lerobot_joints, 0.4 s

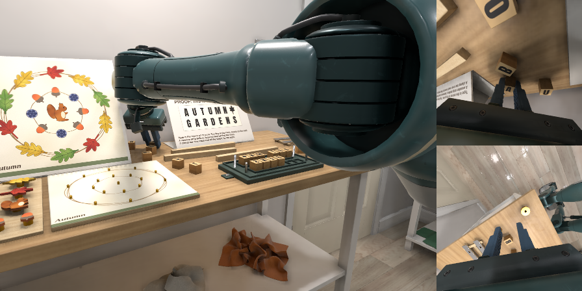R joints 97 67 -85 114 -83 99 -22, 404 -301 92, 1 -1 -100, -94 34 -1, 32. L joints 89 26 -95 41 -71 60 -32, 706 217 20, 36 -34 -87, 68 74 -1, 19. Torso joints 275. Base. Camera -133 480 234, 83 -49 -25, -51 -86 2
{"right_j1.pos": 97.0, "right_j2.pos": 66.6, "right_j3.pos": -85.0, "right_j4.pos": 114.0, "right_j5.pos": -83.5, "right_j6.pos": 99.5, "right_j7.pos": -22.1, "right_grip.pos": 29, "left_j1.pos": 88.9, "left_j2.pos": 25.8, "left_j3.pos": -95.2, "left_j4.pos": 41.1, "left_j5.pos": -70.9, "left_j6.pos": 60.0, "left_j7.pos": -32.0, "left_grip.pos": 17, "t1.pos": 275.0, "forward.pos": 0.0, "left.pos": 0.0, "turn_left.pos": 0.0}

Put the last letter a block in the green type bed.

{"right_j1.pos": 97.0, "right_j2.pos": 66.5, "right_j3.pos": -84.9, "right_j4.pos": 114.0, "right_j5.pos": -83.5, "right_j6.pos": 99.5, "right_j7.pos": -22.1, "right_grip.pos": 29, "left_j1.pos": 95.2, "left_j2.pos": 27.4, "left_j3.pos": -96.7, "left_j4.pos": 52.1, "left_j5.pos": -73.3, "left_j6.pos": 68.2, "left_j7.pos": -35.9, "left_grip.pos": 0, "t1.pos": 274.9, "forward.pos": 0.1, "left.pos": 0.0, "turn_left.pos": 0.0}
